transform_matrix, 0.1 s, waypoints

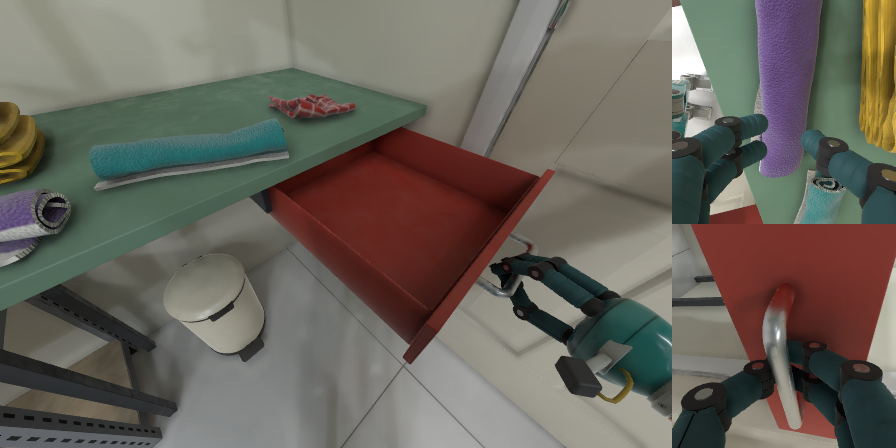R 280 -303 772, 97 5 -25, 25 1 97, 0, tips 0 -5 145, 12 3 145, -12 4 147. L 421 317 998, 10 1 -99, 98 17 10, 25, tips 0 22 145, 12 -20 146, -12 -20 147. Base. Head -18 45. Camera 186 -25 1039, 67 -22 -71, -31 -95 0
right matrix: -0.055 0.252 0.966 0.280 0.999 0.009 0.054 -0.303 0.005 0.968 -0.252 0.772; gripper: 0.000; thumb: 0.000 -0.005 0.145; index: 0.012 0.003 0.145; middle: -0.012 0.004 0.147
left matrix: -0.170 0.980 0.099 0.421 0.985 0.170 0.015 0.317 -0.002 0.100 -0.995 0.998; gripper: 0.025; thumb: 0.000 0.022 0.145; index: 0.012 -0.020 0.146; middle: -0.012 -0.020 0.147
base: 0.000 0.000 0.000
head: -0.316 0.785

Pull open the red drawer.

right matrix: -0.056 0.252 0.966 0.273 0.998 0.008 0.056 -0.306 0.006 0.968 -0.252 0.772; thumb: 0.000 0.001 0.142; index: 0.012 0.002 0.145; middle: -0.012 -0.001 0.144
left matrix: -0.170 0.980 0.100 0.421 0.985 0.170 0.015 0.316 -0.002 0.101 -0.995 0.998; gripper: 0.024; thumb: 0.000 0.021 0.145; middle: -0.012 -0.021 0.146
head: -0.312 0.781
